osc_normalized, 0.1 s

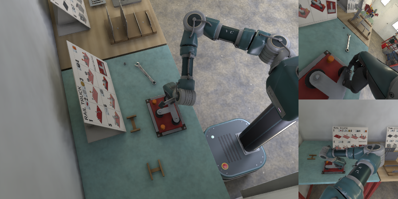R 477 -221 52, 1 0 -100, 12 -99 1, 6, tips 18 31 107, 18 59 108, 7 45 63, -10 43 56, -22 42 51. Base. Camera 730 291 1245, -12 -40 -91, -96 29 0

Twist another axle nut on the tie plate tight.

[0.002, -0.003, -0.002, -0.006, 0.002, 0.326, 0.80, 0.000, 0.000, 0.000, 0.000, 0.000, 0.000, 0.000, 0.000, 0.000, 0.000, 0.000, 0.000, 0.000, 0.000, 0.000, 0.000, 0.000, 0.000]
